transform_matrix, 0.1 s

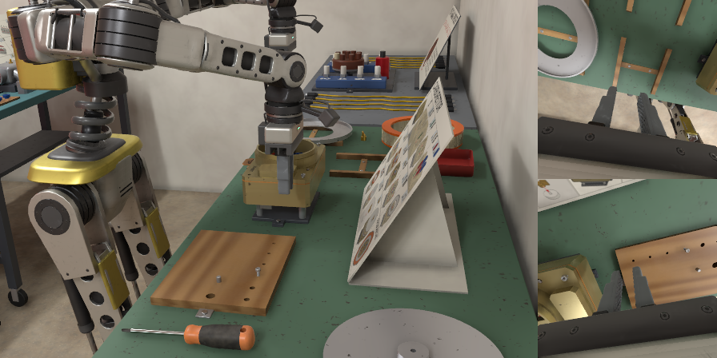R 466 -174 128, 0 -3 -100, 1 -100 3, 17. L 356 324 214, 0 0 -100, 1 -100 0, 32. Base. Camera 693 -1163 529, -24 90 -36, 97 24 -4
right matrix: 1.000 0.011 -0.005 0.466 0.011 -1.000 -0.029 -0.174 -0.005 0.029 -1.000 0.128; gripper: 0.017
left matrix: 1.000 0.010 -0.001 0.356 0.010 -1.000 -0.003 0.324 -0.001 0.003 -1.000 0.214; gripper: 0.032
base: 0.000 0.000 0.000

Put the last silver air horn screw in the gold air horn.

right matrix: 1.000 0.011 -0.002 0.458 0.010 -1.000 -0.021 -0.222 -0.003 0.021 -1.000 0.107
left matrix: 1.000 0.010 -0.002 0.355 0.010 -1.000 -0.002 0.323 -0.002 0.002 -1.000 0.213
